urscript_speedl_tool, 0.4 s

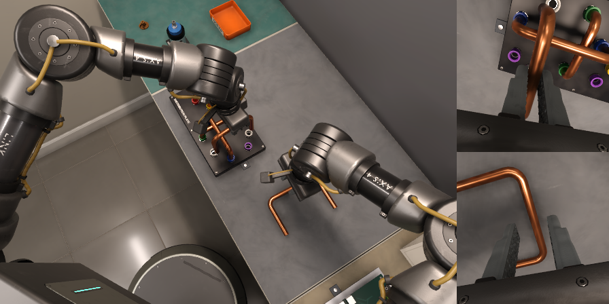R 147 798 196, -6 100 1, -43 -4 90, 32. L -3 744 337, 9 100 -2, -56 7 82, 13. Base. Camera 1745, -2 94 34, 100 2 0

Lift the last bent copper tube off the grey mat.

speedl(in_tool([-0.014, -0.007, 0.017, 0.08, -0.08, -0.08]), a=5) # right
rq_move(181) # right
speedl(in_tool([0.000, 0.005, 0.032, -0.09, 0.11, 0.11]), a=5) # left
rq_move(255) # left
set_base([0.000, 0.000, 0.000])
